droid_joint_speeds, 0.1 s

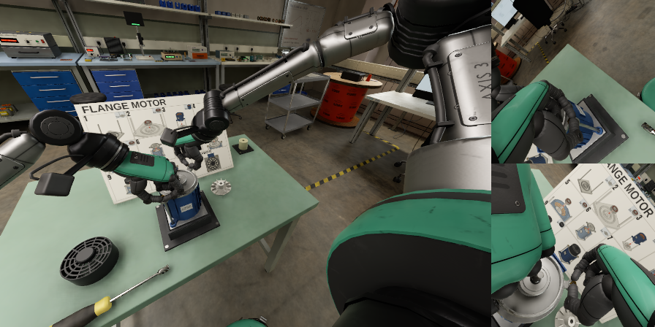R joints -29 146 29 115 91 -26 52, 524 -134 163, -2 0 -100, 93 36 -2, 0, tips 17 35 106, 19 56 108, 7 44 63, -10 42 57, -22 41 51. L joints 73 24 -58 98 91 -82 -36, 435 -44 162, 1 0 -100, 21 98 0, 0, tips 19 -38 105, 19 -53 107, 7 -44 63, -10 -41 57, -22 -42 51. Torso joints 229. Base. Head -33 32. Camera 137 -49 491, 62 -47 -63, -55 -83 8

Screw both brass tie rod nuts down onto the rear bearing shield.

[-0.26, -0.05, 0.44, 0.06, -0.54, -0.98, 1.42, 1.00, 0.000, 0.000, 0.000, 0.000, 0.000, 0.000, 0.000, 0.000, 0.000, 0.000, 0.000, 0.000, -0.006, 0.013, -0.006, 0.18, -0.33, -0.06, -0.55, 0.37, -0.52, -1.05, 1.00, 0.000, 0.000, 0.000, 0.000, 0.000, 0.000, 0.000, 0.000, 0.000, 0.000, 0.000, 0.000, 0.000, 0.000, 0.000, -0.002, 0.000, 0.000, 0.00, 0.00, 0.00]
